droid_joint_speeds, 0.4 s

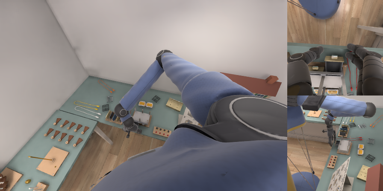R joints 72 25 -123 122 -68 -38 141, 431 -105 30, 7 -7 -100, 70 71 0, 70, tips 0 -47 177, 15 45 178, -15 45 178. Torso joints 929. Base. Camera 122 -42 936, 53 -30 -79, -49 -87 0

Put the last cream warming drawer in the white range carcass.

[-0.04, -0.13, -0.14, 0.13, -0.28, -0.25, 0.45, 0.54, 0.000, 0.000, 0.000, 0.000, 0.000, 0.000, 0.000, 0.000, 0.000, 0.000, 0.000, 0.000, 0.000]
